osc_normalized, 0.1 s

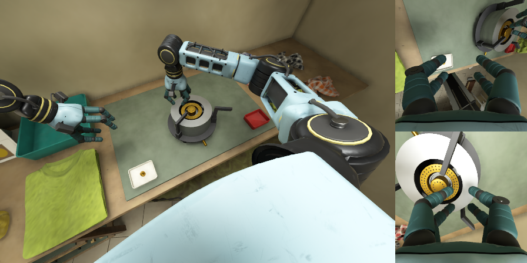R 529 -219 193, 3 -1 -100, 63 78 1, 25, tips 19 -21 131, 19 21 131, -19 21 131, -19 -20 131. L 488 76 266, -5 -47 -88, -10 -88 47, 52, tips 19 34 131, 19 -34 131, -19 -34 131, -19 34 131. Base. Head -34 59. Camera 111 -38 665, 43 -29 -86, -56 -83 0

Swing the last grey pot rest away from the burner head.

[-0.107, 0.064, -0.016, 0.000, 0.007, -0.169, 0.55, 0.000, 0.000, 0.000, 0.000, 0.000, 0.000, 0.000, 0.000, 0.000, 0.000, 0.000, 0.000, 0.000, 0.000, 0.000, 0.000, 0.000, 0.000, 0.06, 0.000, 0.000, 0.000, 0.000, 0.000, 0.000, 0.000, 0.000, 0.000, 0.000, 0.000, 0.000, 0.000, 0.000, 0.000, 0.000, 0.000]
